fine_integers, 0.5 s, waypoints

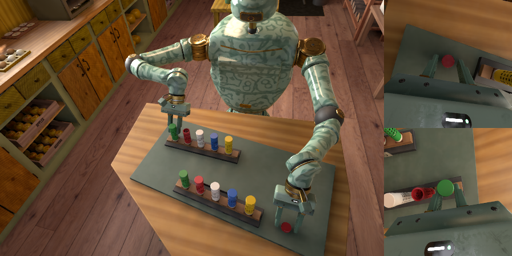R 512 -248 88, 50 -4 -87, -7 -100 0, 27. L 770 215 30, 50 -4 -87, -7 -100 0, 46. Base. Camera 1092 89 808, -62 -27 -74, -29 95 -11
51239,-24846,8782,30149,-1087,8092,2741,77009,21509,3022,30162,-1032,8026,4567,0,0,0

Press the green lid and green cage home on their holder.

51248,-24845,8882,30269,-1083,7587,3940,77038,21531,3012,30162,-1032,8024,4567,-4,-11,-1
